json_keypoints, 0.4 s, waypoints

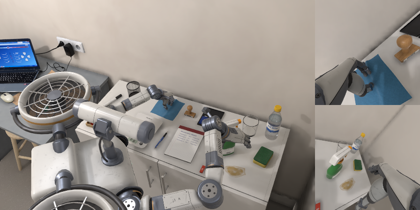R 531 9 232, 0 0 -100, 100 0 0, 96, tips 15 -12 123, 21 106 124, 4 106 125, -13 107 122, -28 104 102. L 404 549 21, 0 2 -100, -75 -66 -1, 24, tips 15 -27 124, 23 -66 125, 6 -67 125, -10 -40 66, -21 -39 59. Camera 95 -703 1303, 14 70 -70, 95 -29 -10
{"right": {"points": [531.2, 8.7, 352.2, 473.2, 8.7, 232.2, 589.2, 8.7, 232.2], "thumb": [14.9, -12.0, 123.1], "index": [21.1, 105.6, 124.2], "middle": [3.9, 106.3, 125.3], "ring": [-12.6, 106.7, 121.6], "little": [-28.2, 104.3, 102.2]}, "left": {"points": [404.2, 547.0, 140.7, 387.0, 534.3, 20.5, 420.5, 563.5, 20.9], "thumb": [15.3, -27.2, 123.8], "index": [23.5, -66.3, 125.4], "middle": [6.3, -67.0, 124.8], "ring": [-10.0, -40.2, 65.6], "little": [-21.3, -39.2, 59.3]}}

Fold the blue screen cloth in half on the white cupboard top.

{"right": {"points": [531.2, 8.6, 352.3, 473.3, 8.6, 232.3, 589.3, 8.7, 232.3]}, "left": {"points": [404.1, 547.2, 131.5, 386.0, 533.6, 11.3, 421.5, 564.6, 11.7], "thumb": [15.4, -26.0, 124.1], "index": [23.5, -68.0, 125.8], "middle": [6.3, -68.3, 125.3], "ring": [-10.0, -40.0, 65.8], "little": [-21.4, -39.2, 59.5]}}
